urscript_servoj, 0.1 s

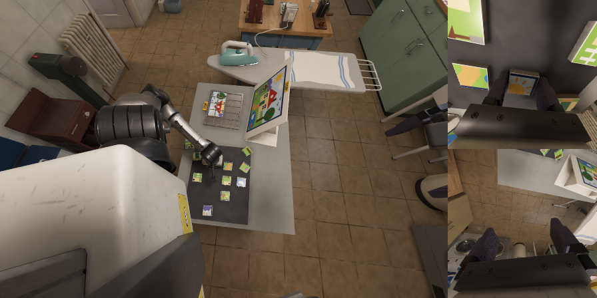R joints 118 8 -94 80 -63 95 -108, 499 43 588, 0 0 -100, 0 100 0, 94. L joints -16 54 -44 126 23 -74 126, 177 278 25, 0 0 -100, -94 35 0, 52. Torso joints 550. Base. Head 75 69. Camera 175 54 813, 9 35 -93, 97 -26 0
servoj([2.0524, 0.1421, -1.6379, 1.3970, -1.1019, 1.6546, -1.8824]) # right
rq_move(0) # right
servoj([-0.2751, 0.9469, -0.7630, 2.1919, 0.4051, -1.2939, 2.1961]) # left
rq_move(114) # left
set_torso([0.550])
set_base([0.000, 0.000, 0.0000])
set_head([1.3089, 1.1987])

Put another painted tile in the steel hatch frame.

rq_move(158) # left
set_head([1.3089, 1.1974])
